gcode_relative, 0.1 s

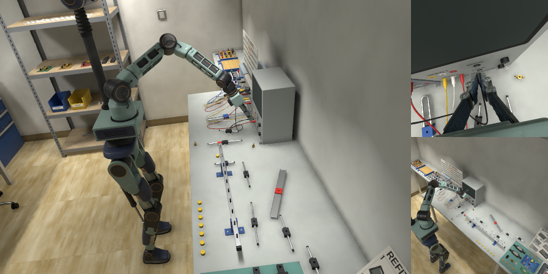R 713 84 123, 48 0 -88, 1 -100 0, 11. Base. Camera 447 -1410 994, 0 84 -55, 99 -6 -10

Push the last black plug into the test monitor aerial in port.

G91 G1 X2.6 Y-0.3 Z0.0 A0.1 B0.2 C-0.3 S0.0
